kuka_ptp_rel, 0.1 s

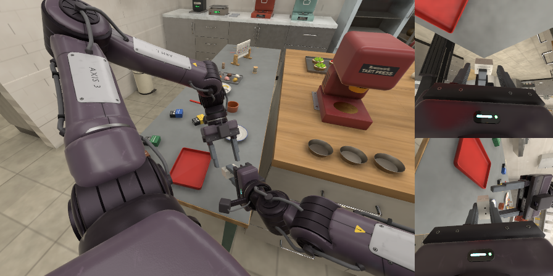R joints 102 -6 -118 104 -3 -23 -160, 342 309 103, 18 86 -48, 10 47 88, 24. L joints -4 119 -18 111 -46 59 19, 351 345 119, -14 -64 -75, 98 -22 1, 62. Torso joints 690. Camera 100 73 556, 40 61 -68, 84 -55 0

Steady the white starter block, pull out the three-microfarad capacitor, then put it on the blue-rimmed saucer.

R: GRIP(0.1)
L: PTP_REL {A1 0.24, A2 -0.78, A3 0.22, A4 1.20, A5 0.18, A6 -1.33, A7 1.05}
